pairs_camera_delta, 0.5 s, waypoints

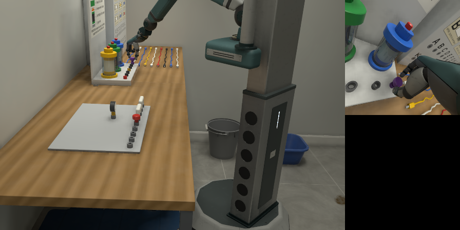R -234 -342 2045, -7 91 40, -78 -30 55, 21, tips 15 22 124, 16 72 126, 6 43 73. Base. Camera 518, 3 -93 -37

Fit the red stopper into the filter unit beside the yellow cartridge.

position x=+42 y=-13 z=-44 rotation rx=+0.1 ry=-0.1 rz=+0.1 grip=+1 thumb thumb_x=+0 thumb_y=+0 thumb_z=+0 index index_x=+0 index_y=+0 index_z=+0 middle middle_x=+0 middle_y=+0 middle_z=+1 | base forward=+0 left=+0 turn_left=+0.0
